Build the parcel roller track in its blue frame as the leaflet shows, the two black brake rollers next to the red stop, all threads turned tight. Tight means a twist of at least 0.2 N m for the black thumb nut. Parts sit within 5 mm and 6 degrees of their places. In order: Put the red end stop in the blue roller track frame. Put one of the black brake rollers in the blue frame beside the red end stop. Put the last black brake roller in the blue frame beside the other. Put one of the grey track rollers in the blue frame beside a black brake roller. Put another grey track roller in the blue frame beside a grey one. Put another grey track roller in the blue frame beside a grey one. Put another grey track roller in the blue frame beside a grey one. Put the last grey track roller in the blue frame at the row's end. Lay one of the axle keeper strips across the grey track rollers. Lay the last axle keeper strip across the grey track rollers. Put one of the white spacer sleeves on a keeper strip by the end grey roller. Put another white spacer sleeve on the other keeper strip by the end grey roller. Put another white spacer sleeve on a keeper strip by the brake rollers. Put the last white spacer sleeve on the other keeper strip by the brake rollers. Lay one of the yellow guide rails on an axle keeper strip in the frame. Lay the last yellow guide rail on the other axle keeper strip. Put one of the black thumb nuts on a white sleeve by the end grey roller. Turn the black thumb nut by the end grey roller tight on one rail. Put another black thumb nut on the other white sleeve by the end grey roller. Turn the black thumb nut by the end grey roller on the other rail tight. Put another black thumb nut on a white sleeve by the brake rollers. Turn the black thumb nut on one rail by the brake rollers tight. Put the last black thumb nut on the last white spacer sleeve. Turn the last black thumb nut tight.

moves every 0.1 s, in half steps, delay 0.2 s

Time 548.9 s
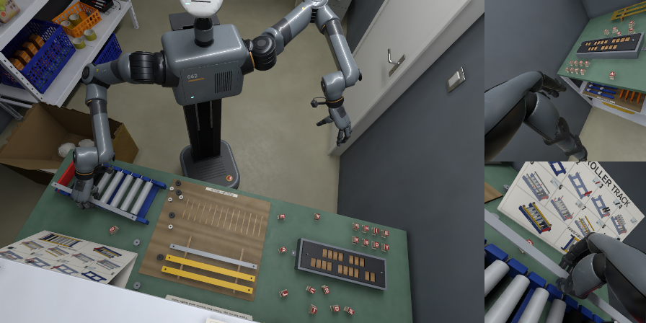C565 R367764322495600496468494406014t517533623i525564624m506562625r486543556e371708437 L614714383500600500433500574096t517513622i529394623m506393625r482393621e589649489

R499506502502494501500
R500510502e495494497
R500512500500498500500e498498499
R500508500e500502500
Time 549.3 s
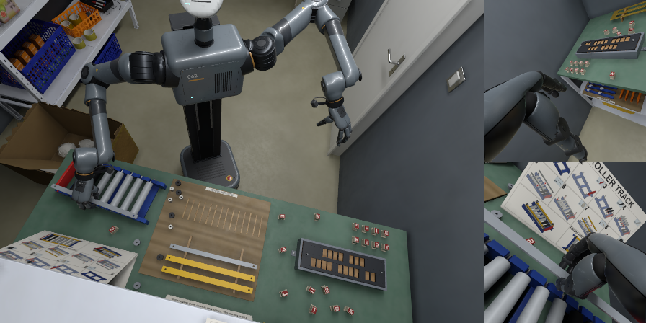C565 R367766322495600497471495404014t517533623i525564624m506562625r486543556e370707437 L614714383500600500433500574096t517513622i529394623m506393625r482393621e589649489

hold
hold
hold
R500502502
